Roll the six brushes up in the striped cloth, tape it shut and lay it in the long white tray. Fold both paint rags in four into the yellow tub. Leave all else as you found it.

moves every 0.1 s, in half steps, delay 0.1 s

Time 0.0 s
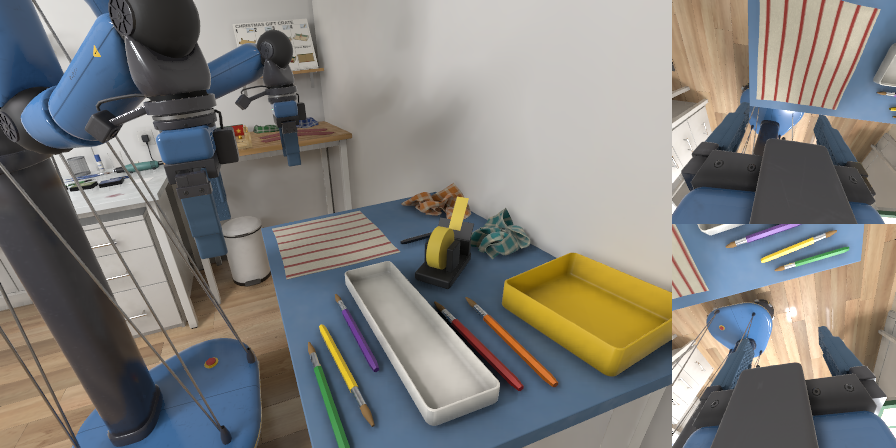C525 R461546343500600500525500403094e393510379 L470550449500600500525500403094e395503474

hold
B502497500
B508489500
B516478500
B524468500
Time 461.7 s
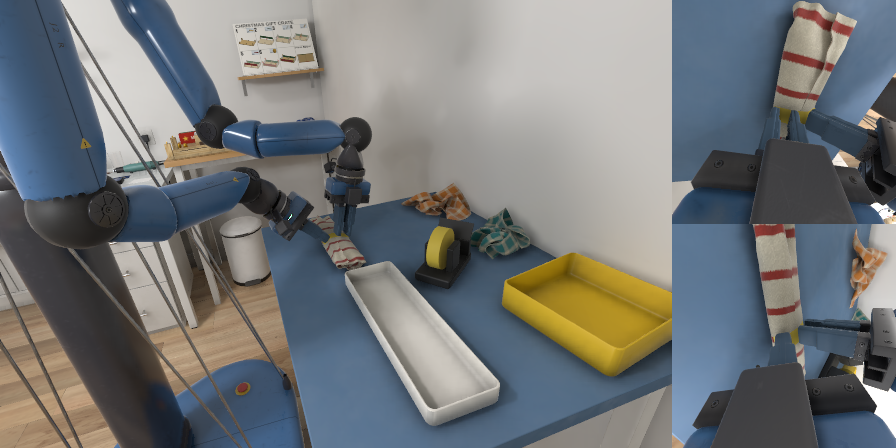C525 R487595430564572526566431528000e423532342 L496595433479598493409478465015e430527450

L498504500
R500502502 L498506500
L498506500
L498506500
R502500500 L498506500
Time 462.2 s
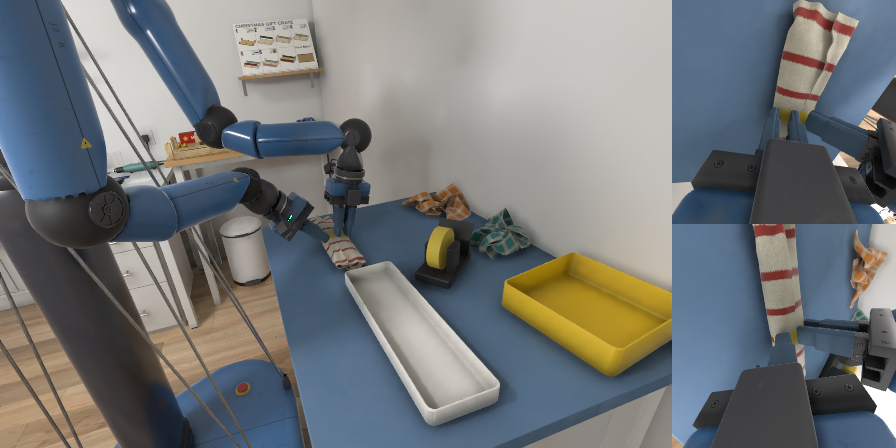C525 R487595430564572526566431528000e423532342 L496595433479598493409478465015e430527450

hold
R502502502
hold
hold
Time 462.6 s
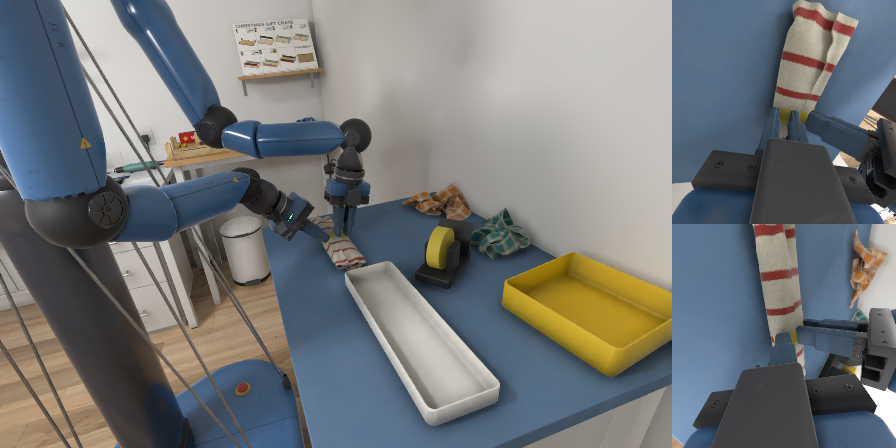C525 R487595430564572526566431528000e423532342 L496595433479598492409478465015e430527450

hold
hold
R502502502
hold
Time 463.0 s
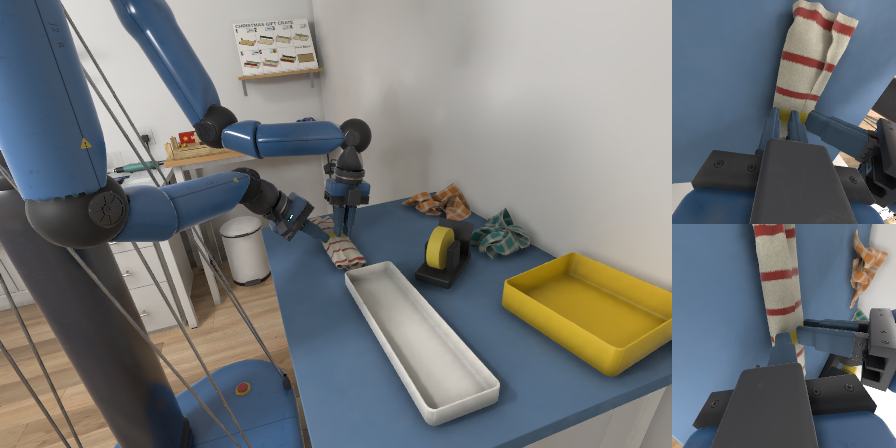C525 R487595430564572526566431528000e423532342 L496595433479598492409478465015e430527450

hold
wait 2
R504502501
hold
hold
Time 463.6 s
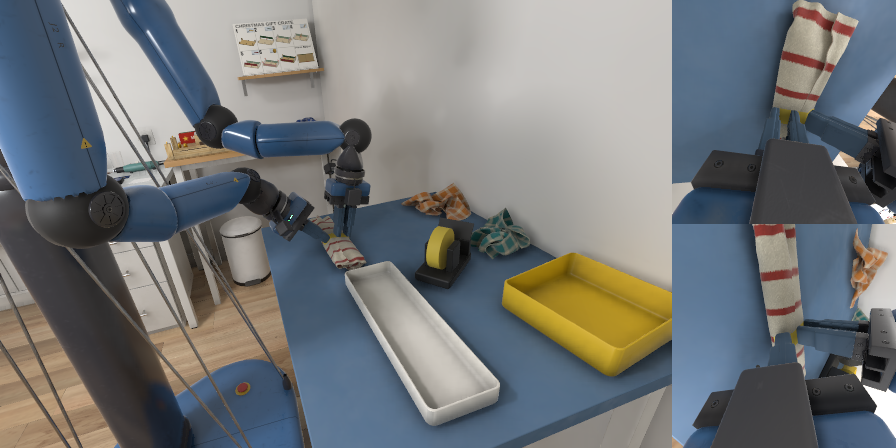C525 R487595430564572526566431528000e423532342 L496595433479598493409478465014e430527450

hold
hold
hold
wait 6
R496496499500500502500 L502496502500500500500
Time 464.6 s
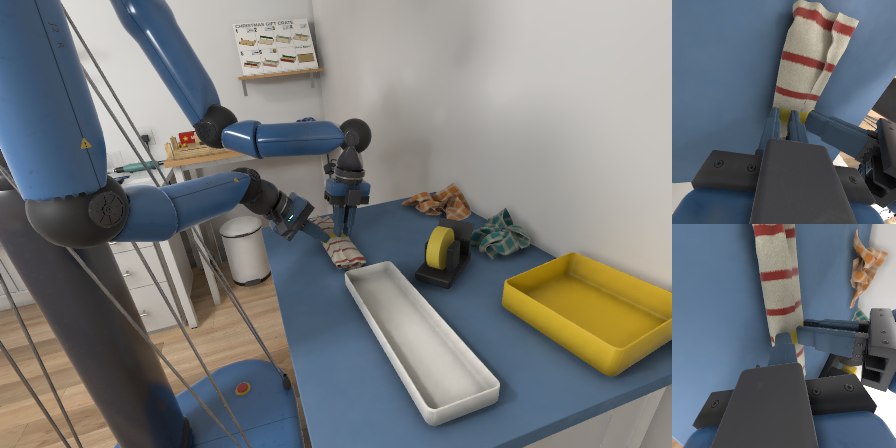C525 R487595430564572526566431528000e423532342 L496595433479598493409478465015e430527450

R489490496500498502500 L504488501500500498500
R487486495498498502500 L507482503501500496500
R488486492499498504510 L503480504
R493486493499498506507 L501476504501502496500
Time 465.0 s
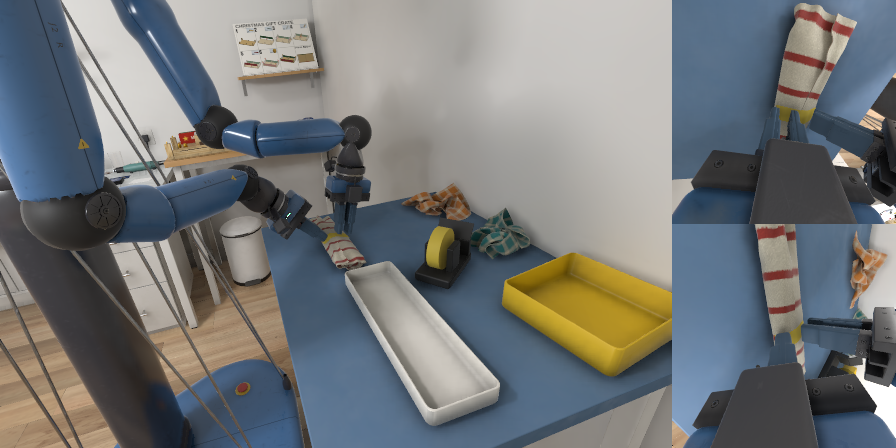C525 R485593430563573526567432529000e423532340 L497593434481598493408480465015e429528450

R495486495497498507513 L499474506501502494500
R499484494496500509500 L495472517503502493500
R501484494496500511511 L490472531503502493500
R501484494494500511500 L486470540502502491500
